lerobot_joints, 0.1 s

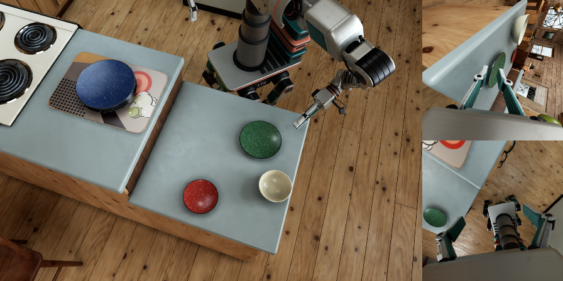R joints 126 4 -96 92 -88 104 -127, 416 52 365, 0 0 -100, 0 -100 0, 144. L joints 15 100 -128 125 -49 -108 103, 142 575 54, 87 19 -45, 44 10 89, 26. Torso joints 278. Camera 762 1001 1288, -18 -38 -91, -90 44 0
{"right_j1.pos": 126.5, "right_j2.pos": 3.7, "right_j3.pos": -96.3, "right_j4.pos": 91.9, "right_j5.pos": -88.2, "right_j6.pos": 103.7, "right_j7.pos": -127.5, "right_grip.pos": 100, "left_j1.pos": 15.4, "left_j2.pos": 100.1, "left_j3.pos": -128.0, "left_j4.pos": 125.5, "left_j5.pos": -49.4, "left_j6.pos": -108.5, "left_j7.pos": 102.6, "left_grip.pos": 18, "t1.pos": 277.6}

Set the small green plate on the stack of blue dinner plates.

{"right_j1.pos": 126.5, "right_j2.pos": 3.7, "right_j3.pos": -96.3, "right_j4.pos": 91.9, "right_j5.pos": -88.2, "right_j6.pos": 103.7, "right_j7.pos": -127.5, "right_grip.pos": 100, "left_j1.pos": 15.5, "left_j2.pos": 100.0, "left_j3.pos": -127.5, "left_j4.pos": 126.5, "left_j5.pos": -49.2, "left_j6.pos": -108.0, "left_j7.pos": 101.2, "left_grip.pos": 18, "t1.pos": 277.6}
